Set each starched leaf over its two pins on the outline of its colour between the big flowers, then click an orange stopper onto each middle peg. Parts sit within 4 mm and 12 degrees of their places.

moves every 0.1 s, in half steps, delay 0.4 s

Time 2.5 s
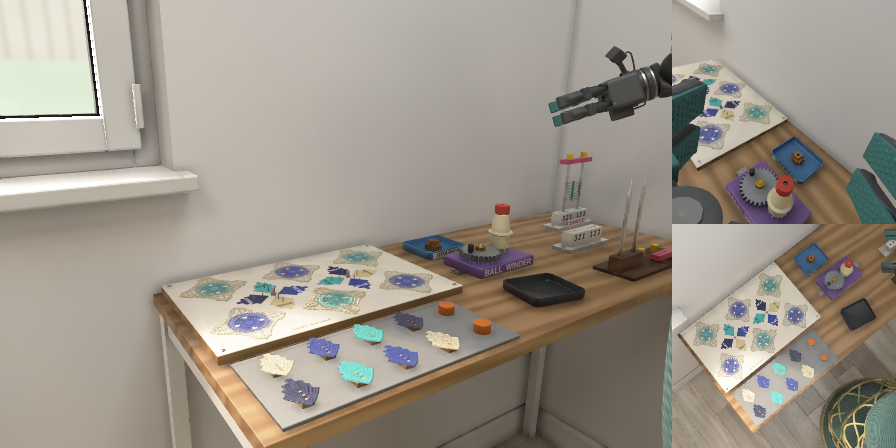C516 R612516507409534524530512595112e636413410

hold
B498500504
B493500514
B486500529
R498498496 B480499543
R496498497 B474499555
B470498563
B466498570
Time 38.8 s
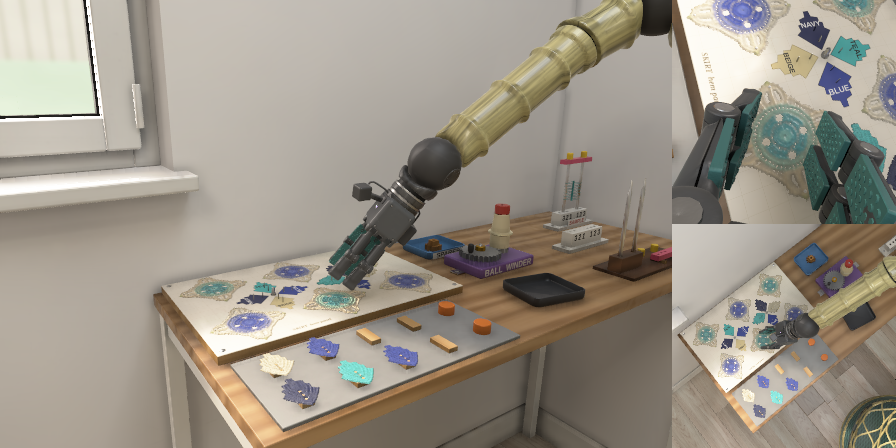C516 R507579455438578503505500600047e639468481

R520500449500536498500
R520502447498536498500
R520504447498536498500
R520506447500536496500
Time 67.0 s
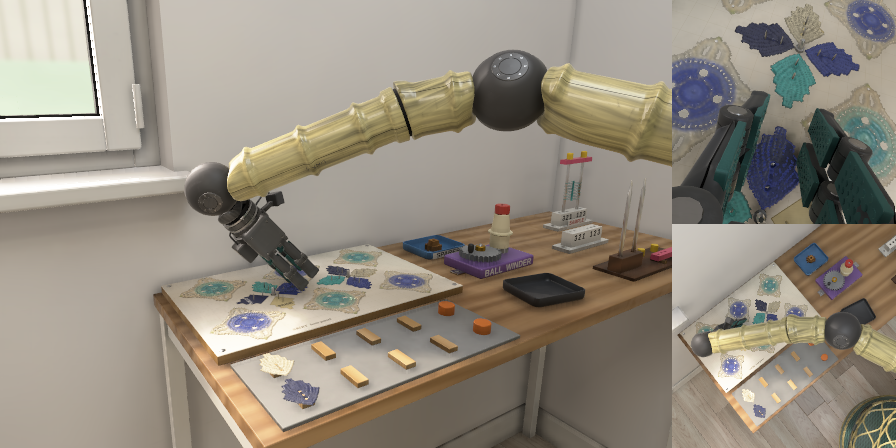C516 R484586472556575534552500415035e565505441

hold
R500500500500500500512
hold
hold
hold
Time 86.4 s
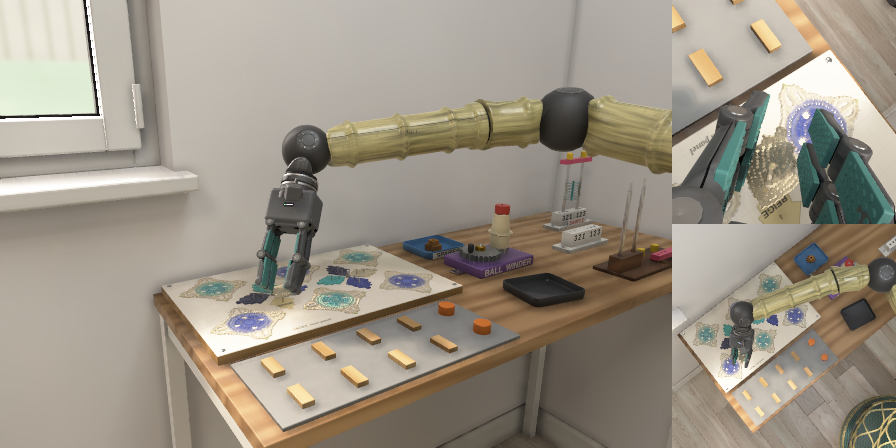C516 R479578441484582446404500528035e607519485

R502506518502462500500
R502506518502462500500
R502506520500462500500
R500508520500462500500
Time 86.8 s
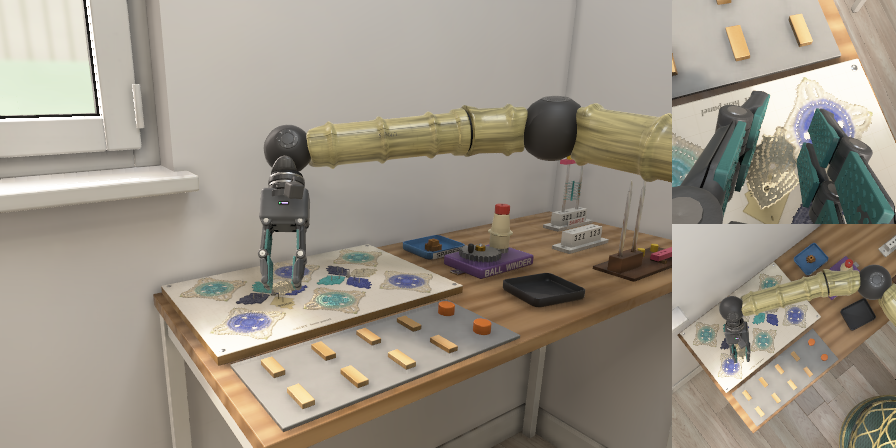C516 R480579445500582443400500500035e600522481

R500512516502464498500
R502512514502470498500
R501512510502478500500
R501512508502484500500
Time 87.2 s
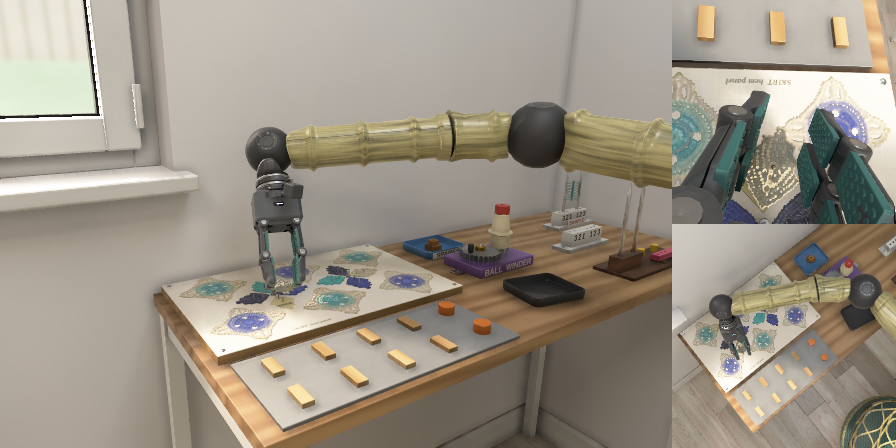C516 R480580449513583445403499475035e591525475

R500510504
R498508500500496500500
R500504500
hold
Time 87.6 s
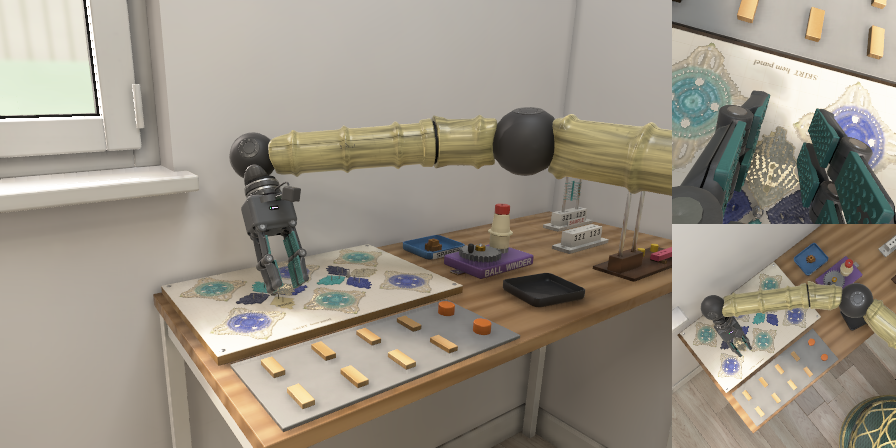C516 R481582453528583451413500451035e584527469

hold
hold
R502502498502502500500
R502506498
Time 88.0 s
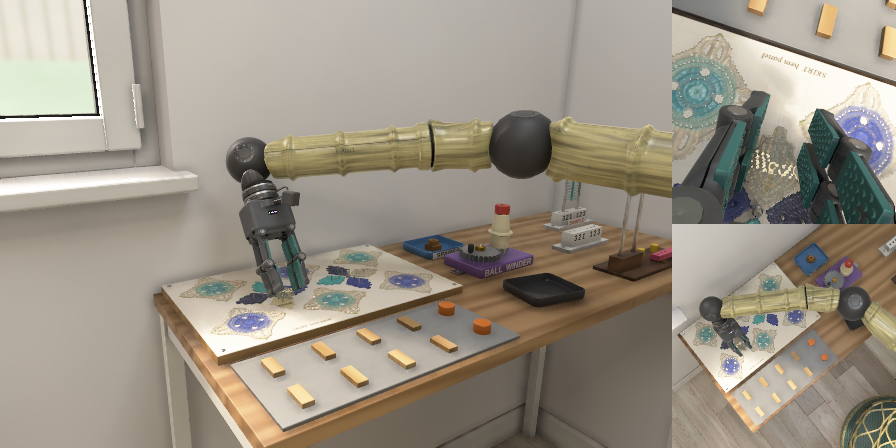C516 R481584454530583452415500447035e582528467

R502508498
R500508498
R500510500
R500510500
R500512500
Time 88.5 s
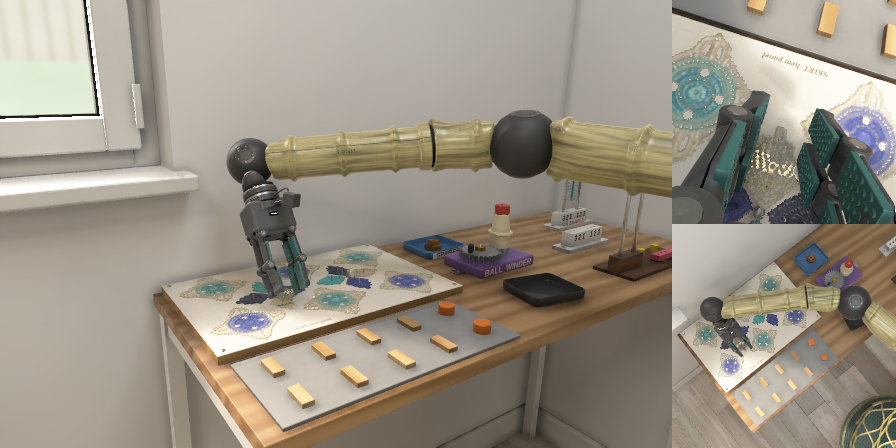C516 R481585454530583453415500448035e583528468

R500510498
hold
hold
R500500500500500500512
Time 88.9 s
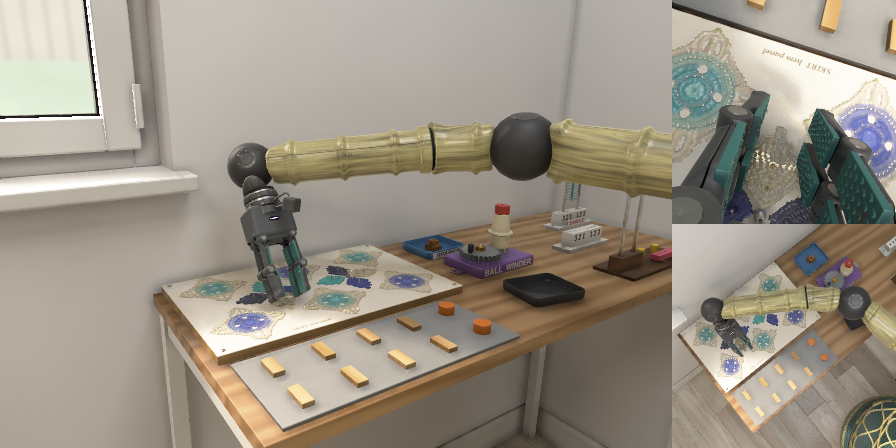C516 R481587454530583453415500448035e583529468

hold
hold
hold
R502498498500502500497
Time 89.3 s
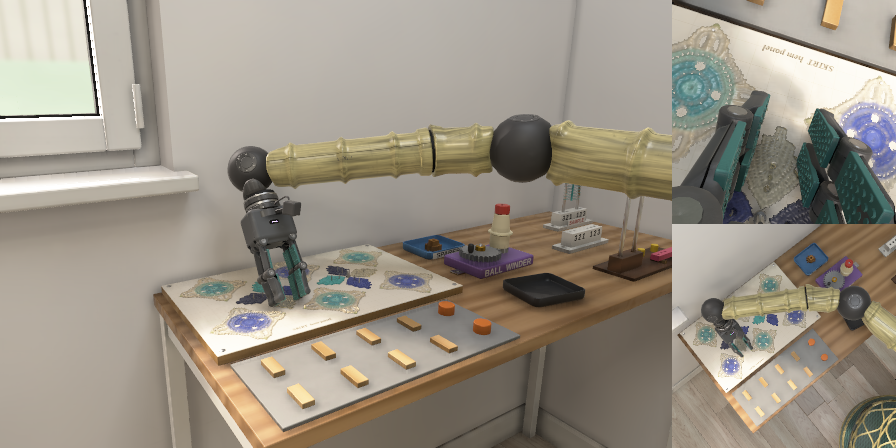C516 R481588453529583453415500448035e583529468

R508486497500508500500
R518472498500516500500
R528468501498524500500
R536476500498532500500
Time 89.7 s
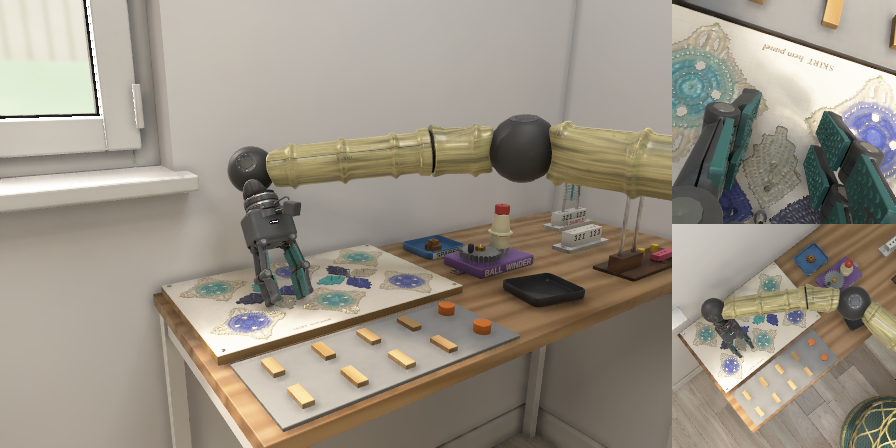C516 R481589454529583453415500448047e583529468

R538484497498536500500
R540486497498538498500e579484553
R540488497496538499500e581482548
R540490497496538500500e580490546
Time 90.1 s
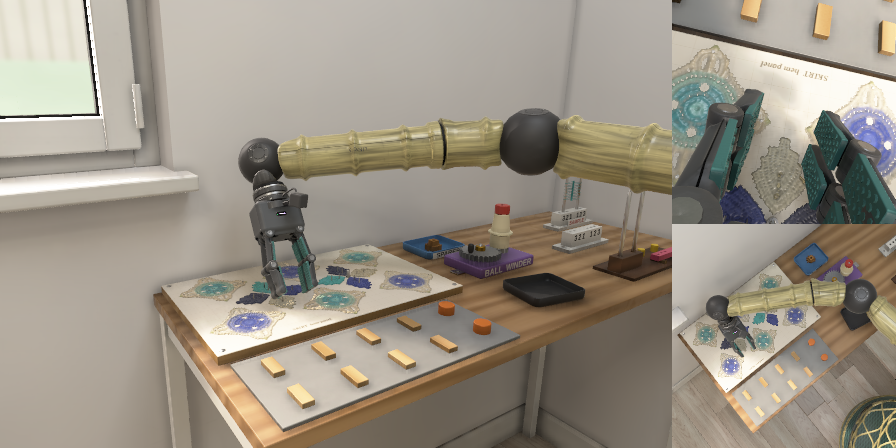C516 R483585453525583450411500455044e590527474

R540492499496538500500e584492544
R540494499496538500500e579492539
R540494497498538500500e579492535
R540496497498538500500e578492531
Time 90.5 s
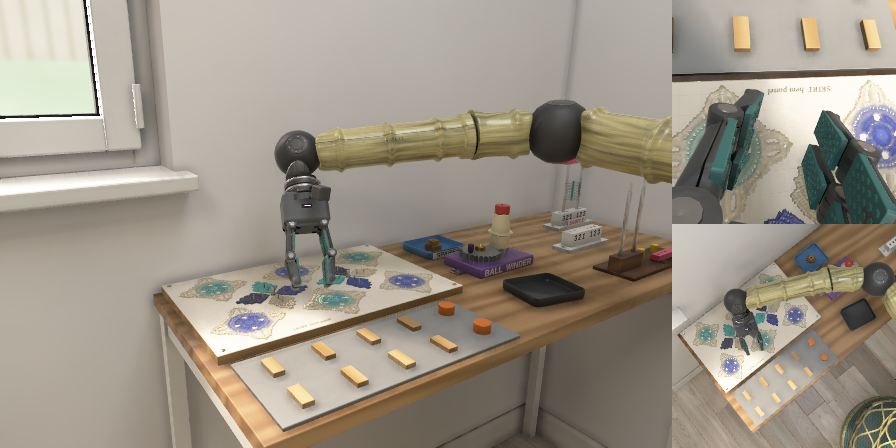C516 R493581452510582444401500484044e607523486

R540496497496538500500
R540498499496538500500
R538496499498536500500
R538498497498536502500
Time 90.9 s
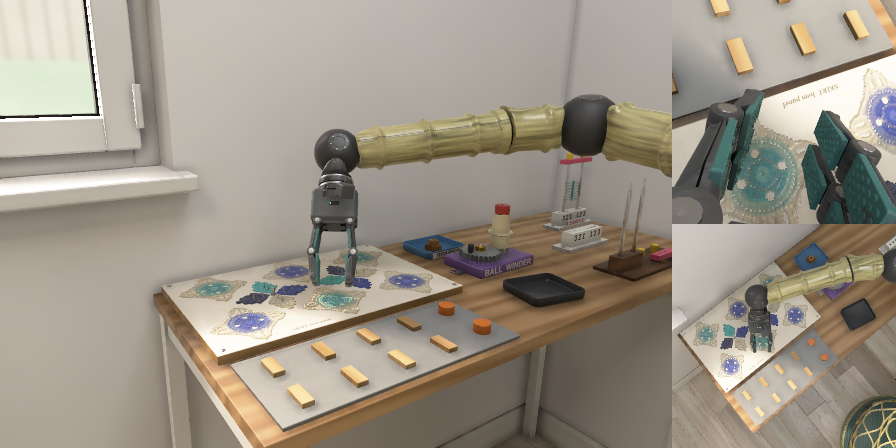C516 R501580452493581442401500512044e624521494

R538498497498538502500
R540498499498538500500
R540500499498536500500
R538500497498536502500
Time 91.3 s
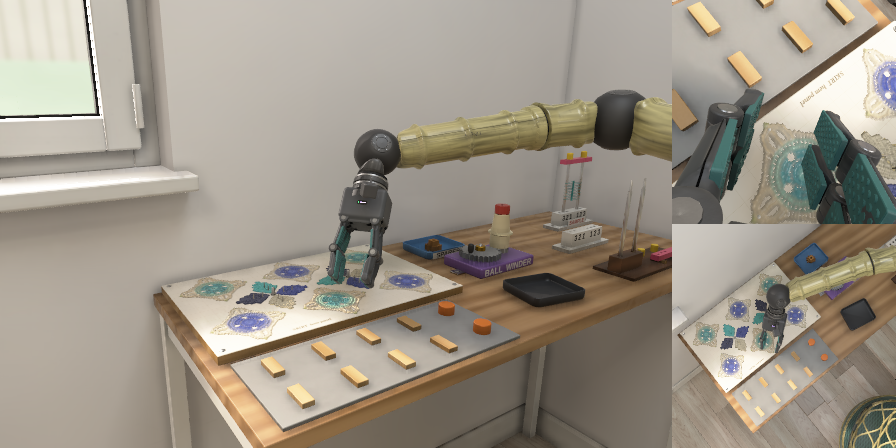C516 R510579452476580445408500540044e642519500

R538500497498536502500
R540502499498538502500
R540502499498538500500
R540502499498536500500
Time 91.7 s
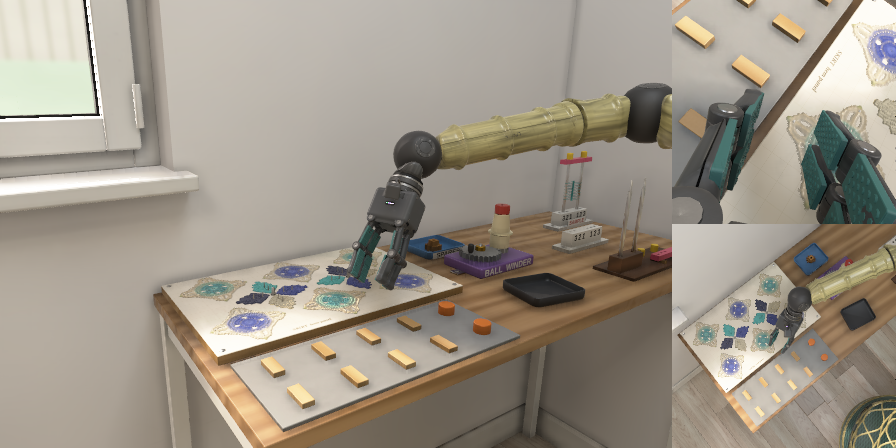C516 R518579452460579453423500564044e657516502

R538502499498536502500
R538504499500538502500
R540504499500538502500
R540504497498538502500
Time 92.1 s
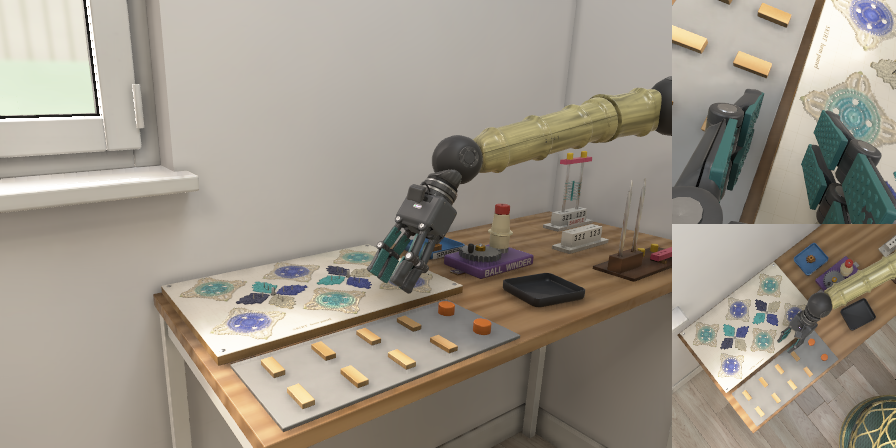C516 R527580451447578465445500583044e671512502

R540506499498538500500
R538508501500538500500e528516501
R534510500500534502500
R530510498500530502500
